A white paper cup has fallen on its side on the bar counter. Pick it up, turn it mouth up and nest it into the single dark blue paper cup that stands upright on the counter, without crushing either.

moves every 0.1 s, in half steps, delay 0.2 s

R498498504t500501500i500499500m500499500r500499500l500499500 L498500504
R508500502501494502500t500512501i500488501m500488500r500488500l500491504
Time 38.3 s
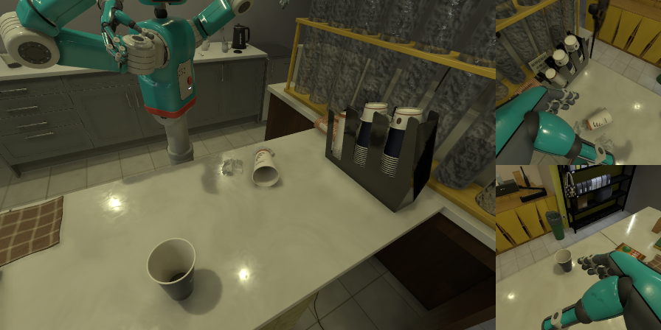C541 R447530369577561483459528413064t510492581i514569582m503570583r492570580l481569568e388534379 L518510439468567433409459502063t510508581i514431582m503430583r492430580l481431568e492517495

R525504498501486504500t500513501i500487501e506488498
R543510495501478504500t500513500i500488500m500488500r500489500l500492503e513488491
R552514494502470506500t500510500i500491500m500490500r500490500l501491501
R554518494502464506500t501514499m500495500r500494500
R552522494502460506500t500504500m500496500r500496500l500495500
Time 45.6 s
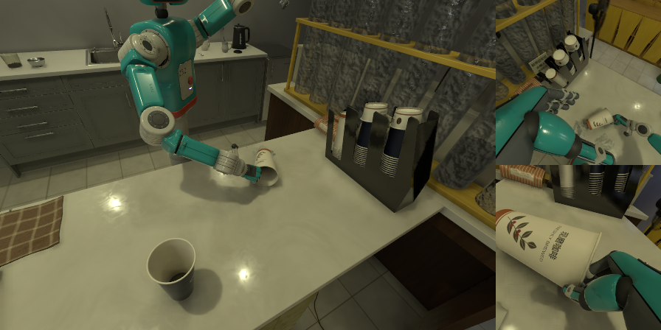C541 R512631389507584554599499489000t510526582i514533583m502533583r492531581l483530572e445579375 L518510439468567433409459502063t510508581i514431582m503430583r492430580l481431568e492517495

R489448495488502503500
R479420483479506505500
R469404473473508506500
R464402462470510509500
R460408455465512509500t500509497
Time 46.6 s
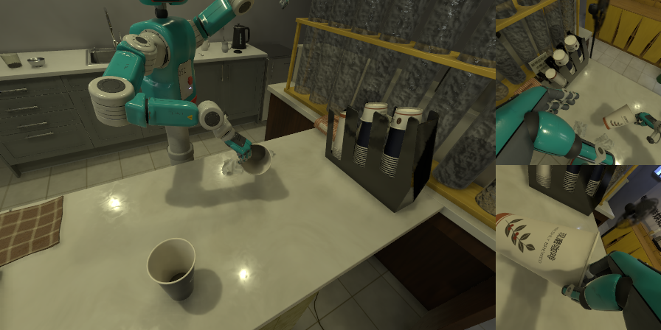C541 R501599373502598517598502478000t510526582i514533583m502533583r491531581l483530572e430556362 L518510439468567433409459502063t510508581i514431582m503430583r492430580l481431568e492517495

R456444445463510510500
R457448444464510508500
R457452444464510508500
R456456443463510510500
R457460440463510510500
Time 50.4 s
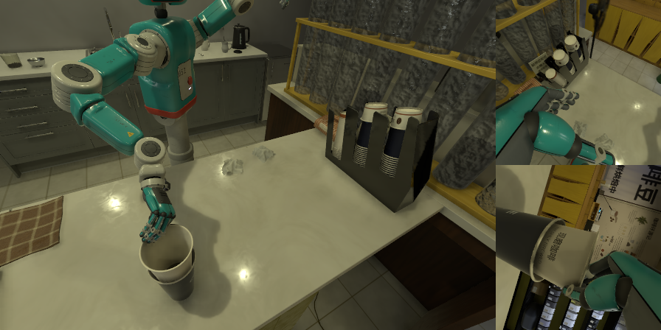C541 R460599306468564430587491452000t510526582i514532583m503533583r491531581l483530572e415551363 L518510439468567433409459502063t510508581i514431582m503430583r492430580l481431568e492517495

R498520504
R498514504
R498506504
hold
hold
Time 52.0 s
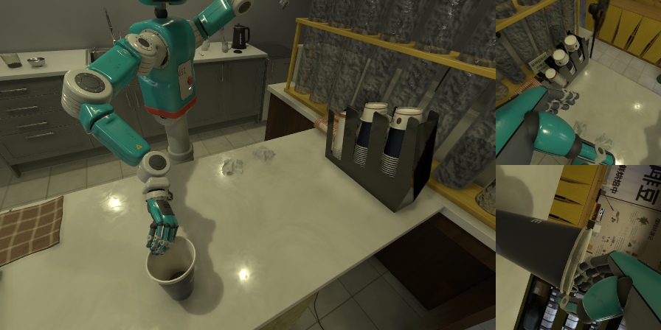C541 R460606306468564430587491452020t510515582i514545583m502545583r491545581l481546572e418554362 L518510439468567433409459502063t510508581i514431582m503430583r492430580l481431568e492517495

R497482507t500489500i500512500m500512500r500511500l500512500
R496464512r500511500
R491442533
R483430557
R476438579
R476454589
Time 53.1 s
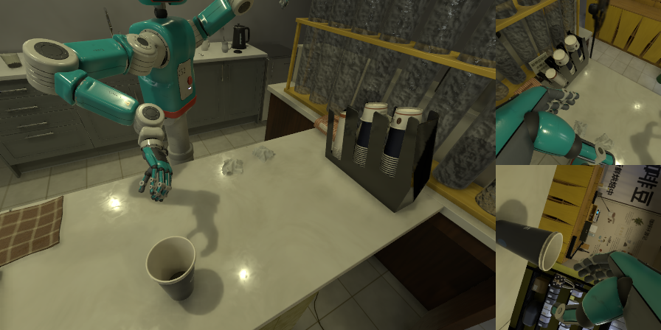C541 R455589328468564430587490452042t509505582i514557583m502557583r491557581l482558572e403542367 L518510439468567433409459502063t510508581i514431582m503430583r492430580l481431568e492517495

hold
hold
hold
hold
hold
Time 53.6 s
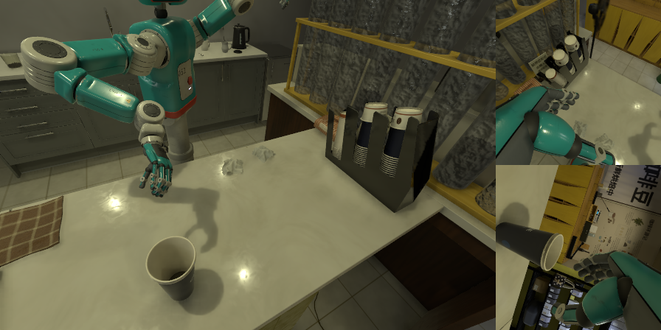C541 R455589329468564430587491452042t509505582i514557583m502557583r491557581l482558572e402542367 L518510439468567433409459502063t510508581i514431582m503430583r492430580l481431568e492517495

hold
hold
hold
hold
hold
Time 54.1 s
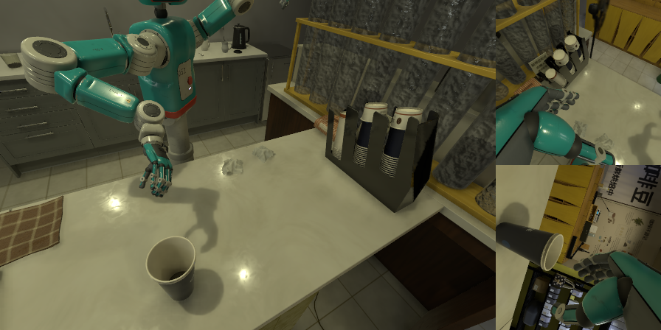C541 R455589329468564430587491452042t509505582i514557583m502557583r491557581l482558572e402542367 L518510439468567433409459502063t510508581i514431582m503430583r492430580l481431568e492517495

hold
hold
hold
hold
hold
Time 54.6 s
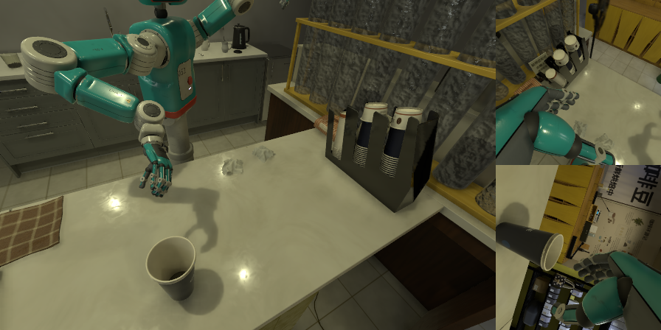C541 R455589329468564430587491452042t509505582i514557583m502557583r491557581l482558572e402542367 L518510439468567433409459502063t510508581i514431582m503430583r492430580l481431568e492517495

done
